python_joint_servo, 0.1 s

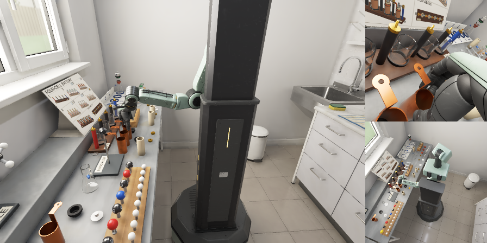R joints -100 14 91 -35 -91 66, 98 545 90, 0 0 -100, 88 48 0, 40, tips 19 25 149, 31 83 150, 8 86 149, -13 49 74. Torso joints 739. Base. Camera -970 289 627, 90 -7 -44, -8 -100 1
arm.servo_j([-1.740, 0.250, 1.580, -0.603, -1.588, 1.150])
arm.gripper.move(0.040)
arm.move_thumb(0.019, 0.025, 0.149)
arm.move_index(0.031, 0.083, 0.150)
arm.move_middle(0.008, 0.086, 0.149)
arm.move_ring(-0.013, 0.049, 0.074)
torso.move(0.739)
base.move(0.000, 0.000, 0.000)

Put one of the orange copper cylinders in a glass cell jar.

arm.servo_j([-1.725, 0.255, 1.623, -0.583, -1.586, 1.062])
arm.gripper.move(0.025)
arm.move_thumb(0.021, 0.049, 0.143)
arm.move_index(0.030, 0.070, 0.147)
arm.move_middle(0.008, 0.074, 0.146)
arm.move_ring(-0.013, 0.049, 0.072)
